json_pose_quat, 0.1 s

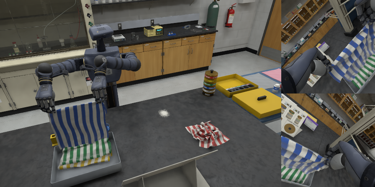R 753 -250 360, 20 1 -98, 98 5 20, 0, tips 14 37 124, 23 52 126, 4 51 126, -13 47 122, -28 49 109. L 722 -22 359, 19 -3 -98, -96 18 -19, 0, tips 14 -36 125, 18 -50 125, 5 -50 125, -13 -47 121, -28 -48 109. Base. Camera 1571 98 899, -84 12 -52, 17 98 -5
{"right": {"position": [0.753, -0.250, 0.360], "rotation": [0.068, 0.685, 0.722, 0.071], "gripper": 0.000, "thumb": [0.014, 0.037, 0.124], "index": [0.023, 0.052, 0.126], "middle": [0.004, 0.051, 0.126], "ring": [-0.013, 0.047, 0.122], "little": [-0.028, 0.049, 0.109]}, "left": {"position": [0.722, -0.022, 0.359], "rotation": [0.062, -0.635, 0.767, -0.072], "gripper": 0.000, "thumb": [0.014, -0.036, 0.125], "index": [0.018, -0.050, 0.125], "middle": [0.005, -0.050, 0.125], "ring": [-0.013, -0.047, 0.121], "little": [-0.028, -0.048, 0.109]}, "base": [0.000, 0.000, 0.000]}

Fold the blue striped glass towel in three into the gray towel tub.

{"right": {"position": [0.755, -0.262, 0.360], "rotation": [0.068, 0.689, 0.718, 0.069], "thumb": [0.017, 0.059, 0.115], "index": [0.020, 0.040, 0.120], "middle": [0.005, 0.042, 0.122], "ring": [-0.012, 0.047, 0.122]}, "left": {"position": [0.725, -0.032, 0.359], "rotation": [0.065, -0.630, 0.771, -0.076], "thumb": [0.018, -0.061, 0.115], "index": [0.020, -0.038, 0.120], "middle": [0.005, -0.045, 0.123], "little": [-0.028, -0.049, 0.109]}}
